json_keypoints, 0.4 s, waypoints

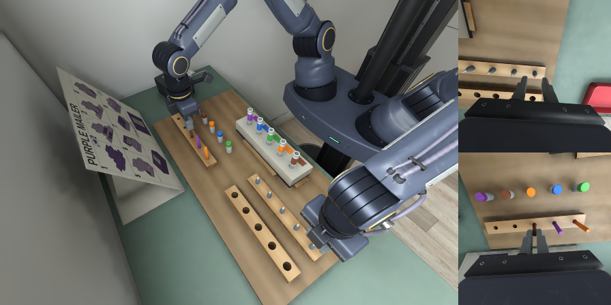R 567 -233 99, 0 0 -100, 6 100 0, 8. L 517 247 87, 0 0 -100, 6 100 0, 30. Camera 742 252 611, -33 -50 -80, -80 59 -4
{"right": {"points": [567.8, -233.3, 219.2, 566.6, -247.4, 99.2, 568.3, -219.4, 99.2]}, "left": {"points": [516.9, 247.2, 206.9, 518.5, 272.3, 86.9, 515.3, 222.3, 86.9]}}

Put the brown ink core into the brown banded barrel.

{"right": {"points": [564.7, -229.0, 264.9, 563.9, -239.1, 144.9, 565.1, -219.1, 144.9]}, "left": {"points": [517.0, 247.0, 206.8, 518.7, 272.2, 86.9, 515.4, 222.1, 86.8]}}
